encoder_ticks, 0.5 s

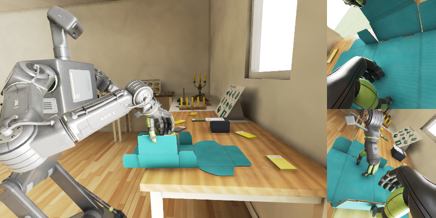R joints 46 46 -39 103 89 -70 -32, 474 -148 145, 5 17 -98, 33 93 17, 48, tips 15 15 124, 21 78 126, 4 78 125, -12 78 122, -27 80 109. L joints 49 31 -67 102 48 -59 13, 467 26 17, 0 0 -100, -63 77 0, 47, tips 15 -16 124, 21 -78 125, 4 -78 125, -12 -78 122, -27 -80 109. Torso joints 396. Base. Camera 571 -756 360, -12 98 -18, 99 11 -4
2569,2576,1609,3220,3057,1249,1684,48,15,15,124,21,78,126,4,78,125,-12,78,122,-27,80,109,2605,2402,1285,3205,2597,1376,2194,47,15,-16,124,21,-78,125,4,-78,125,-12,-78,122,-27,-80,109,396,0,0,2048

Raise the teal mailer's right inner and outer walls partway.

2593,2574,1608,3215,3063,1215,1683,46,15,17,124,21,78,126,4,78,125,-12,79,122,-27,80,109,2601,2402,1283,3203,2594,1379,2194,43,16,-19,124,21,-76,125,4,-78,125,-12,-79,122,-27,-80,109,396,0,0,2048
